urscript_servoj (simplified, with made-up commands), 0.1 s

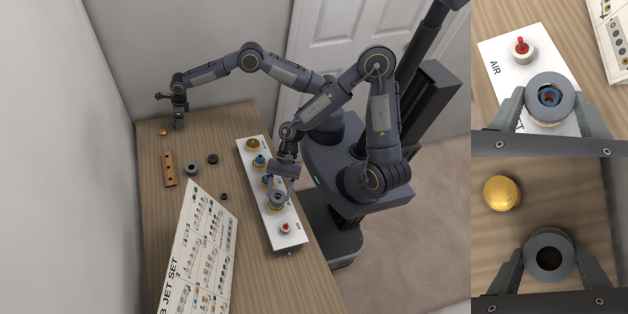R joints 16 63 -8 44 -12 57 -8, 665 -414 844, 17 -2 -99, -14 -99 0, 56. L joints -82 55 -52 122 -27 42 118, 376 126 943, 34 60 -73, 87 -50 -1, 55. Torso joints 515. Base. Camera 648 570 1812, -16 -59 -79, -97 25 0
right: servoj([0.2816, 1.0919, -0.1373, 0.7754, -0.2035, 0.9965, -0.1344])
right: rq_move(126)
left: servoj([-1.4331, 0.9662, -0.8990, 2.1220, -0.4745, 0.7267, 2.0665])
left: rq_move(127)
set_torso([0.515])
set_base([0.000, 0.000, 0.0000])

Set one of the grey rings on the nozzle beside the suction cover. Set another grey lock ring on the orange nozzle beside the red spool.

right: rq_move(149)
left: servoj([-1.4217, 0.9918, -0.8886, 2.1265, -0.4697, 0.6981, 2.0798])
left: rq_move(149)
